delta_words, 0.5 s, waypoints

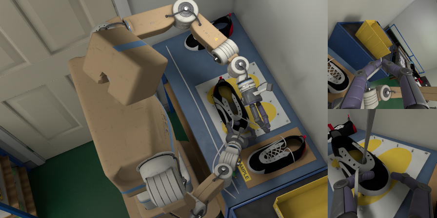R 144 1620 649, 34 46 82, 89 13 -44, 33, tips 0 -25 130, 0 25 131. L 192 1320 510, 35 30 -88, -46 -77 -45, 0, tips 0 4 146, 0 -6 148. Base. Camera 1660, -11 90 41, 99 12 0

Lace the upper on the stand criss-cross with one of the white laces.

R left 14 up 7 away 5 tipaway 0 open 1t500500500i500500500 L left 17 up 13 away 30 cw 2 open 1t500485493i500523487 B500500500
